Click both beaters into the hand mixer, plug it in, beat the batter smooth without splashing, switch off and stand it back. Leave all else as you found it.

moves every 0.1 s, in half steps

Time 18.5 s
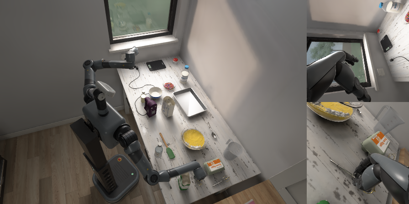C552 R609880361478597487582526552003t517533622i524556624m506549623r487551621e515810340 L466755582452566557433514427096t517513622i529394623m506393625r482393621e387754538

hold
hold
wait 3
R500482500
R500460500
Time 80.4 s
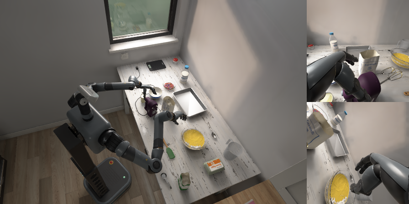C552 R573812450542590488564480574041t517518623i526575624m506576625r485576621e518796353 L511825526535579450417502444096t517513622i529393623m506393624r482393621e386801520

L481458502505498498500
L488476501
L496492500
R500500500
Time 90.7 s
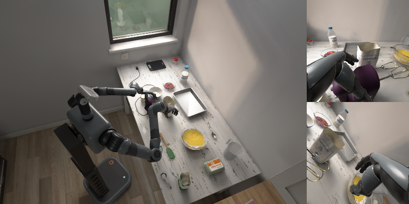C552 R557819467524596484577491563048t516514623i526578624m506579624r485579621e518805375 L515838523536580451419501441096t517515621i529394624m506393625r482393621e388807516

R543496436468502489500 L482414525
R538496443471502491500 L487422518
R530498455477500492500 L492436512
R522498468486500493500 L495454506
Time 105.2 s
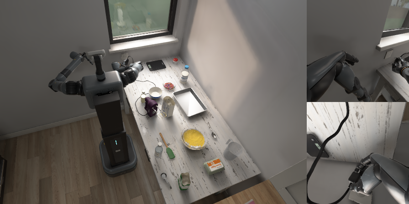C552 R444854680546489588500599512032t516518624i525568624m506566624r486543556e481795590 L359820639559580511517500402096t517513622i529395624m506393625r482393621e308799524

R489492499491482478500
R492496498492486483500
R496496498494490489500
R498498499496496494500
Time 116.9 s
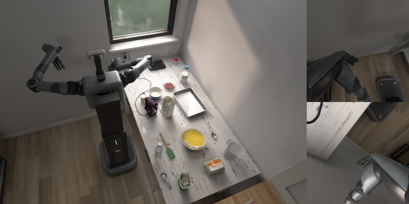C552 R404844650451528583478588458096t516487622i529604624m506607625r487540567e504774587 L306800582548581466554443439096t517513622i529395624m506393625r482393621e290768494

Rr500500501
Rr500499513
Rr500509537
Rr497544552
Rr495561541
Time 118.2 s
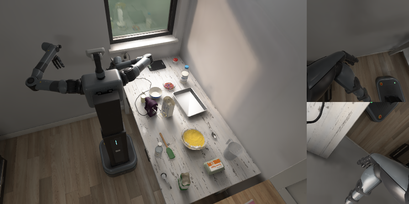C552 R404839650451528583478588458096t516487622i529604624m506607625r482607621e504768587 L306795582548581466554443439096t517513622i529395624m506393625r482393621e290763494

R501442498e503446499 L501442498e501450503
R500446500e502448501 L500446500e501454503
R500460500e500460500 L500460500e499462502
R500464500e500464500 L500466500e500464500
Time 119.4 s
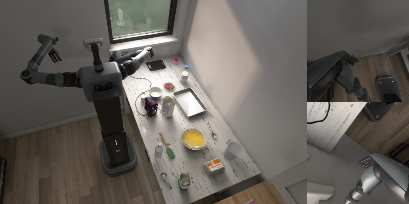C552 R404822650451528583478588458096t516487622i529604624m506607625r482607621e504751587 L306778582548581466554443439096t517513622i529395624m506393625r482393621e290746494

R499500497 L500498500
R493504492496498505500
R482512483490498511500
R467520471485496517500
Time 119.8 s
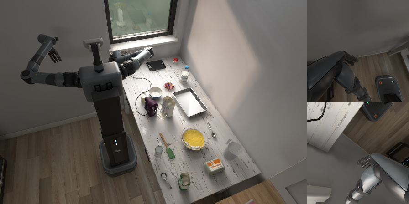C552 R403822649450528582476586456096t516487622i529604624m506607625r482607621e504752587 L306777582548581466554443439096t517513622i529395624m506393625r482393621e290746494

R451526459478494523500
R438526449471492528500
R430526438465492537500
R423522429462492544500
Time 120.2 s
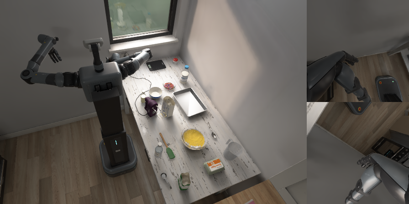C552 R389829637439532572461567437096t516487622i529604624m506607625r482607621e500757588 L306778582548581466554443439096t517513622i529395624m506393625r482393621e290746494

R418514421458494551500
R418504421454498556500
R418490426449502562500e469550496
R422478435447506566500e465550495
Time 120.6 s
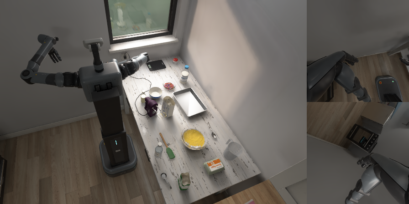C552 R370830620425527561443521421096t516487622i529604624m506607625r482607621e494768588 L306777582548581466554443439096t517513622i529395624m506393625r482393621e290745494

R432470446446512568500e465554490
R446466459446520568500e465558486
R463468476446526568500e463558480
R480472491448532568500e463558476
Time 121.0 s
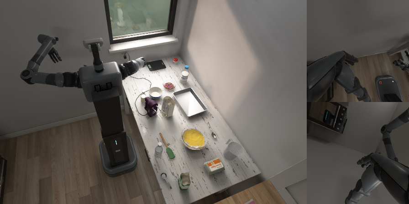C552 R358823611424513563438458434096t516487622i529604624m506607625r482607621e486780585 L306778582548581466554443439096t517513622i529395624m506393625r482393621e290746494

R496482503450538565500e463558471
R513496510452542559500e464556468
R527508513454546556500e463552465
R539522512456548550500e463548465
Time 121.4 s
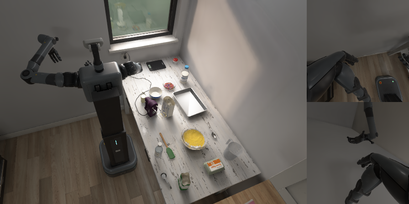C552 R360821614442508581454415475096t516487622i529604624m506607625r482607621e479792578 L306777582548581466554443439096t517513622i529395624m506393625r482393621e290746494

R546534506460550543500e466542464
R551540500463548536500e468538465
R552544493469546529500e471532467
R551544486472544522500e473528468
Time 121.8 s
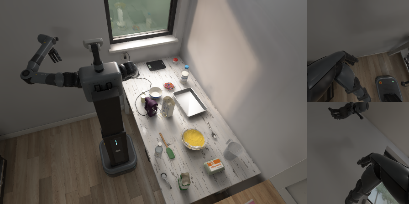C552 R372830614469519593479403513096t516487622i529604624m506607625r482607621e472800571 L306777582548581466554443439096t517513622i529395624m506393625r482393621e290746494

R546542482474540517500e478524472
R538536480481532513500e481520475
R529528481485526508500e484514482
R520520485489518506500e488510488
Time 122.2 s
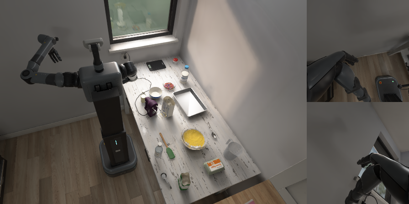C552 R381838610490532594495405531096t516487622i529604624m506607625r482607621e468804566 L306778582548581466554443439096t517513622i529395624m506393625r482393621e290746494

R513512491494510504500e493506492
hold
R502500501500502500500
hold
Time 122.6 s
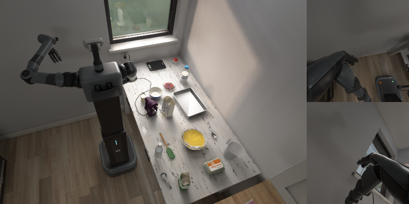C552 R383840609494534594498406534096t516487622i529604624m506607625r482607621e467805564 L306777582548581466554443439096t517513622i529395624m506393625r482393621e290746494

hold
hold
B498500496
B494500487
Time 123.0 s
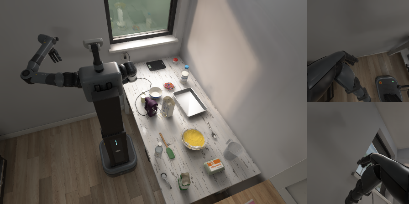C552 R384840609495534594498406534096t516487622i529604624m506607625r482607621e467805564 L306778582547581466554443438096t517513622i529395624m506393625r482393621e290746494

B489500476
R504498497 L505498498 B484501466
B479501458
B475501451
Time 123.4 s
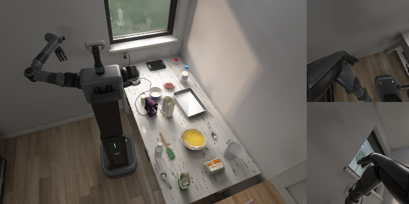C552 R400840605505534594502406534096t516487622i529604624m506607625r482607621e476805553 L320778587543581461547443433096t517513622i529395624m506393625r482393621e293746500

R504498497 L504496497 B472501444
L501498498 B468502436
R501500498 B465502430
B463503426
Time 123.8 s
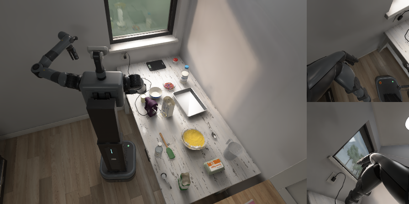C552 R427840593523534591508406533096t516487622i529604624m506607625r482607621e491805528 L345778591535581453533443425096t517513622i529395624m506393625r482393621e301746511

B462503423
B460503421
L501500498 B459503421
B459503420
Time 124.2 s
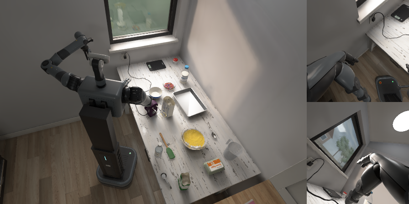C552 R453840574542534584515406531096t516487622i529604624m506607625r482607621e503805494 L373778590524581447516443420096t517513622i529395624m506393625r482393621e314746522

B460503421
B462503423
B463503427
B465503432
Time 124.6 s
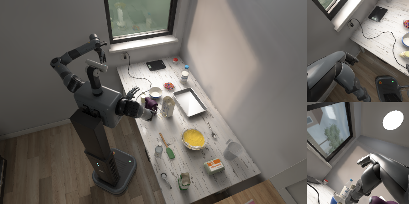C552 R479840544562534570523406525096t516487622i529604624m506607625r482607621e506805458 L406777580509581443495443418096t517513622i529395624m506393625r482393621e330746530

B468502439
B472502446
L496500503 B476502453
R498500504 B480501459
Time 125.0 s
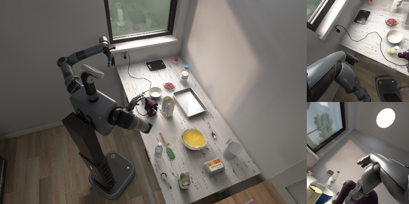C552 R490840522573534559526406521096t516487622i529604624m506607625r482607621e503805431 L424777570500581442481443420096t517513622i529395624m506393625r482393621e342746533

L498502504 B484501469
B489501478
B494501487
R498500504 L498500504
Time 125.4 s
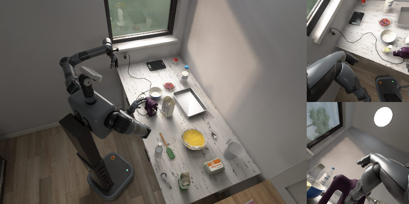C552 R493840515576534555528406520096t516487622i529604624m506607625r482607621e500805421 L429777566497581442477443421096t517513622i529395624m506393625r482393621e346746533

hold
hold
hold
hold
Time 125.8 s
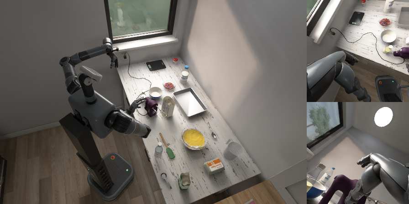C552 R493840516576534555528406520096t516487622i529604624m506607625r482607621e500805421 L429778567497581442477443421096t517513622i529395624m506393625r482393621e346746533

hold
hold
hold
hold
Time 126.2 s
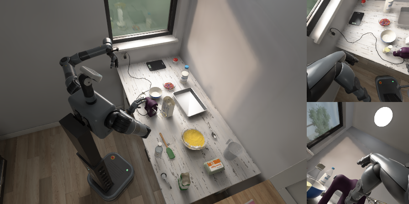C552 R493840515576534555528406520096t516487622i529604624m506607625r482607621e500805421 L429777566497581442477443421096t517513622i529395624m506393625r482393621e346746533

R517506515t500504502i500497501m500496500r500495500e493504497 B500500500
R538512527500502500500t500506502m500499500e486508498
R545516530t501522505i499488503m500493501
R543518531500502500500t500503501i500499500m500500499
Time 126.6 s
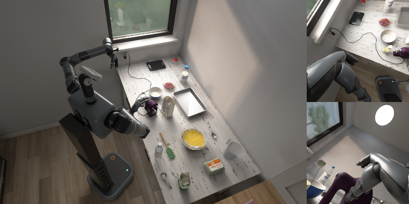C552 R501843521577534554528406520084t517499625i528596627m506602625r482602621e498806421 L429777566497581442477443421096t517513622i529395624m506393625r482393621e346746533

R543518531t500513502i500495501m500496500
R541518530t500491498i501508498m500500499
R542518529
R540518528i501508498
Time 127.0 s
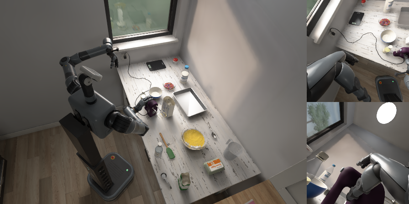C552 R510847528577534554528406519090t517494624i528600625m506602624r482602621e496805426 L429778567497581442477443421096t517513622i529395624m506393625r482393621e346746533

R535516525
R530514521
R518508513
hold
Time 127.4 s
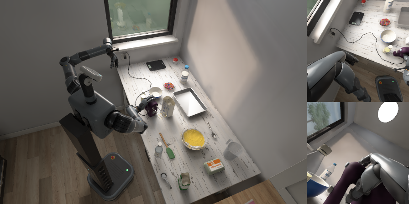C552 R515849531577534554528406519094t517491623i529601625m506602624r482602621e494804430 L429778567497581442477443421096t517513622i529395624m506393625r482393621e346746533

hold
R501498498t500502501i500498500m500496501r500498500
Ri500496500m500494501r500496500
Rt500501500
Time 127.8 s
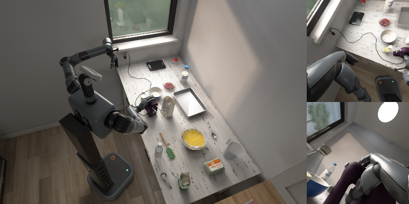C552 R515849531577534554528406519090t517491623i528598625m506597625r483599621e494804430 L429777567497581442477443421096t517513622i529395624m506393625r482393621e346746533

Ri500497499m500496499r500496500
Ri500497500m500496500r500496500
Ri500496500m500496500r500496500
Ri500495500m500495500r500496500
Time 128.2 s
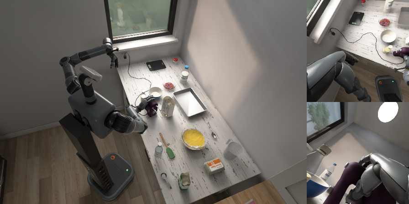C552 R515849531577534554528406519085t517491623i528594625m506593625r483595621e494804430 L429777567497581442477443421096t517513622i529395624m506393625r482393621e346745533

Rm500495500r500496500
Ri500496500m500495500r500496500
Ri500495500m500495500r500496500
Rm500495500r500496500
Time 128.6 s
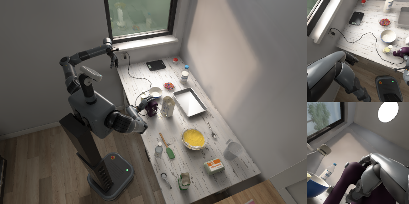C552 R515849531577534554528406519080t517491623i527589625m506587625r483591621e494804430 L429777567497581442477443421096t517513622i529395624m506393625r482393621e346746533

Ri500496500m500495500r500496500
Ri500495500m500495500r500496500
Rm500495500r500496500
Ri500495500m500495500r500496500
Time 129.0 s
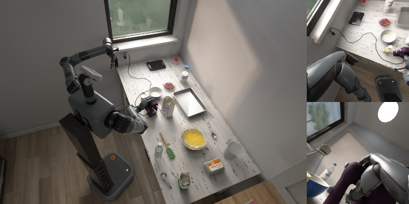C552 R515849531577534554528406519074t517491623i527583625m506580625r484585621e494804430 L429777567497581442477443421096t517513622i529395624m506393625r482393621e346746533

Ri500495500m500495500r500495500
Ri500495500m500495500r500495500
Ri500495500m500495500r500495500
Ri500495500m500495500r500501500
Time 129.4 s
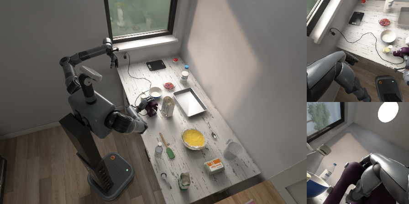C552 R516849531577534554528406519068t517491623i526577625m506574625r484582621e494804430 L429777567497581442477443421096t517513622i529395624m506393625r482393621e346745533

Ri500495500m500495500
Ri499495500m500495500
Ri499495500m500495500
Ri499495500m500495500
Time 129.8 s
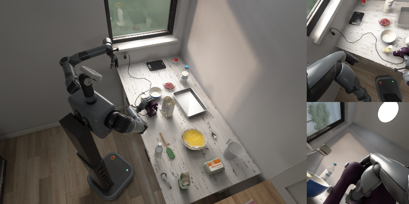C552 R515849531577534554528406520062t517491623i526572625m506569625r484583621e494804430 L429777567497581442477443421096t517513622i529395624m506393625r482393621e346746533

Ri499494500m500495500
Ri499494500m500494500
Ri499494500m500499500
Rt500511502i500495498m500497498r500499500
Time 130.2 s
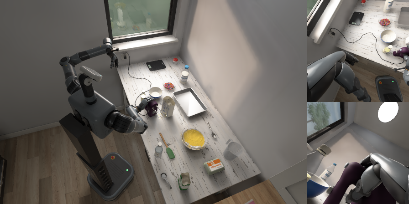C552 R516849531577534554528406519057t517491623i525566625m506565625r484583621e494804430 L429777567497581442477443421096t517513622i529395624m506393625r482393621e346745533

Rt501532503i499486495m500492496r500496499
Rt502550498i498477490m500486494r500494499
Rt502552494i498474489m500484493r501492499
Rt502546494m500483493
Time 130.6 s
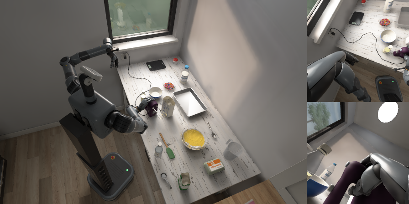C552 R516849531577533554527406519039t517509625i525565624m506565625r484583621e494804430 L429778567497581442477443421096t517513622i529395624m506393625r482393621e346746533

Rm500483492
Ri498473489
hold
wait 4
R496474498e526492492
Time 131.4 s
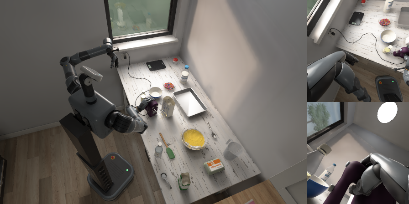C552 R516849531577533554527405519037t517511625i525565624m506565625r484583621e493804430 L430778567497581442477443421096t517513622i529395624m506393625r482393621e346745533

R496450498e543488485
R496434498499498502500
R494428493500496500500
R483428485507488499500
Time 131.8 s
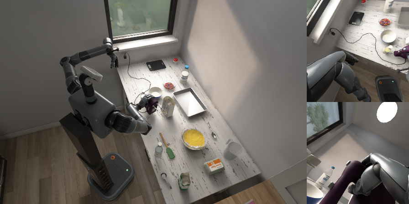C552 R515838531576533556528406518037t520511625i525565624m506565625r484581621e502802426 L430778567497581442477443421096t517513622i529395624m506393625r482393621e346746533

R473432478512480497500t498538494r501492499
R466438473517474497500e545480466
R464440472519472498500e544476468
R464438472521470499500e539478468
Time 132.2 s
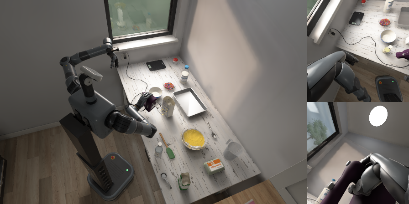C552 R508825527565525572525404511037t519511624i525565624m506565625r484582621e511798418 L430777567497581442477443421096t517513622i529395624m506393625r482393621e346746533

R466434473521470497500e537478469
R473426474524472500500e535474472
R480416473526474506500e534470474
R490404473526480510500e534468474
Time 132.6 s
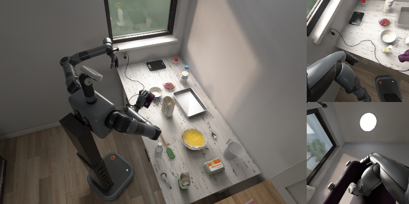C552 R502809522547511588526403498037t518511624i525565624m506565625r484582621e519793411 L430778567497581442477443421096t517513622i529395624m506393625r482393621e346746533

R501396474527484513500e532468475
R510394478527486517500t499537494i498474490e528470478
R516392479528490520500e526470481
R518392480526492521500e523470484
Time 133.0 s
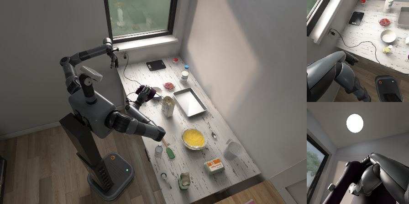C552 R503787517537498593540410482036t516512624i525565624m506565625r484582621e525786406 L430778567497581442477443421096t517513622i529395624m506393625r482393621e346746533

R518392480526492521500e519472487
R518392480527492522500e519474489
R518392480527492522500e517474492
R521394483527490522500e515474496
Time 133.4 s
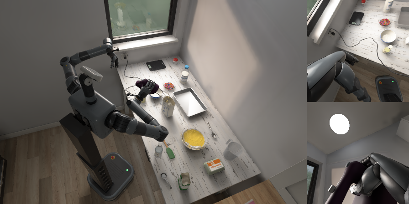C552 R508764513533485593556424468034t514514624i525564624m506564625r484583621e529780404 L430778567497581442477443421096t517513622i529395624m506393625r482393621e346746533

R524396487527490522500e513474500
R525398490525490523500t505533495i498478491m500490496r501491499e512476503
R528398493527490524500e511478510
R529404496526488525500t508534495i498480492m500492497r501491499e510480511
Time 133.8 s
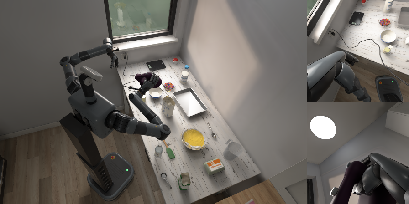C552 R513742511529472592571442460028t512515624i525560623m506558623r485579621e532775404 L430778567497581442477443421096t517513622i529395624m506393625r482393621e346746533

R529404498526488525500e508482515
R532406502526488525500e506484520
R533408505526486525500t509535494e505486522
R535412505526486525500e503486526
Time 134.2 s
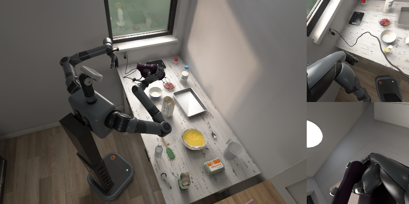C552 R521722512526460588584464459028t512515624i525560623m506558623r485579621e533772408 L430778567497581442477443421096t517513622i529395624m506393625r482393621e346746533

R537414506524488524500e502488529
R534420507523488522500e498492532
R528428506521488521500t510535494m500493497r500491499e499490530
R522442504516490518500e499490526
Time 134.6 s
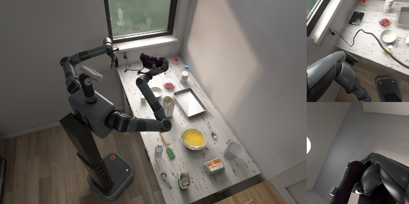C552 R528707514525451584591482463027t513515624i525560623m506558623r485579621e533769414 L430778567497581442477443421096t517513622i529395624m506393625r482393621e346746533

R514456502513494515500e501492521
R507476499t511535494r500491499
hold
hold
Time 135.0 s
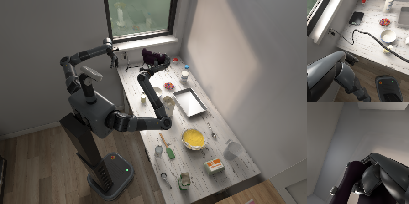C552 R531700514525448581593491465027t514515624i525561623m506558623r485579621e533768416 L430778567497581442477443421096t517513622i529395624m506393625r482393621e346746533

R496494498503500504500
R496494498
hold
R496494498502498505500t511535493i498480492m500494497r500492499
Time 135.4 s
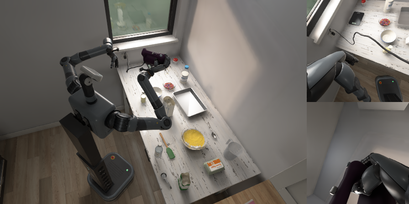C552 R531700514526447581593492465027t515515624i525561623m506558623r485578621e533768416 L430778567497581442477443421096t517513622i529395624m506393625r482393621e346746533

hold
hold
hold
L492478507503494495500
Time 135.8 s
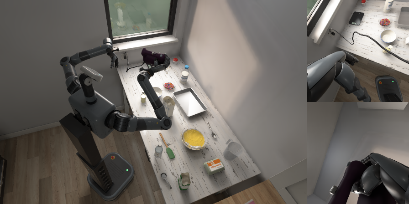C552 R531700514525447581594492466027t516516624i525561623m506558623r485578621e533768416 L430778567497581442477443421096t517513622i529395624m506393625r482393621e346746533

L487454518505486489500
R497494496503500504500 L481430526509480486500
L478416534510476483500
L476408537511474481500
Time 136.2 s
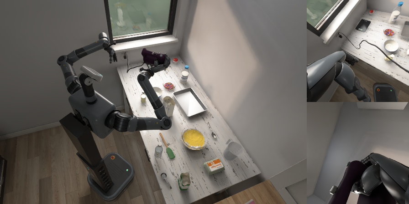C552 R531701514525447581594493466027t516516624i525561623m506558623r485578621e533768416 L427764573513584447483449415096t517513622i529395624m506393625r482393621e342740531

Rm500495498r500492499 L476408537511472481500
L479414535510474483500
L481426531508478484500
L484442524506484487500
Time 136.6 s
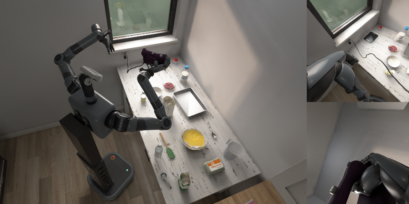C552 R531701514525447581594493466027t516516624i525561623m506558623r485578621e533768416 L424748581531584456493456410096t517513622i529395624m506393625r482393621e340735529

L489458515506488492500
L493478506
Ri498480493r499492499 L496492500501498498500
Rr499492499
